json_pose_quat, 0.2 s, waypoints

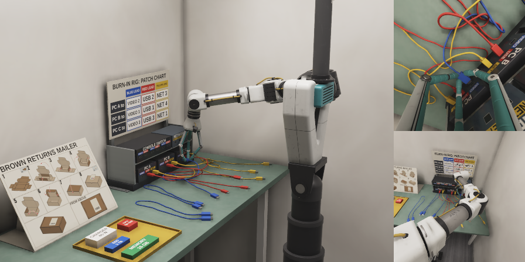R 708 -383 58, 13 2 -99, 98 17 13, 13, tips 0 -9 199, 17 9 202, -10 4 202. Base. Camera -510 1583 781, 50 -83 -25, -86 -51 0
{"arm": {"position": [0.708, -0.383, 0.058], "rotation": [0.046, 0.643, 0.763, 0.049], "gripper": 0.013, "thumb": [0.000, -0.009, 0.199], "index": [0.017, 0.009, 0.202], "middle": [-0.010, 0.004, 0.202]}, "base": [0.000, 0.000, 0.000]}

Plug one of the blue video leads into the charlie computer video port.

{"arm": {"gripper": 0.000, "thumb": [0.000, -0.001, 0.196], "index": [-0.008, -0.001, 0.193], "middle": [0.016, -0.002, 0.192]}}
